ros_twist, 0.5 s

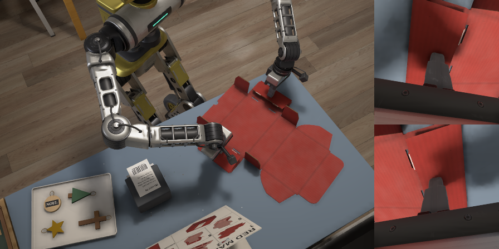R 503 -149 30, 0 24 -97, -1 -97 -24, 0. L 508 165 30, 0 -24 -97, -1 -97 24, 0. Base. Camera 792 -608 1235, -33 34 -88, 76 65 -4

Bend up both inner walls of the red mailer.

right_twist: {linear: {x: 0.000, y: -0.026, z: 0.064}, angular: {x: -0.02, y: 0.00, z: 0.00}}
right_gripper: {position: 0.000}
left_twist: {linear: {x: 0.002, y: 0.026, z: 0.063}, angular: {x: 0.03, y: 0.00, z: 0.00}}
left_gripper: {position: 0.000}
cmd_vel: {linear: {x: 0.000, y: 0.000}, angular: {z: 0.000}}
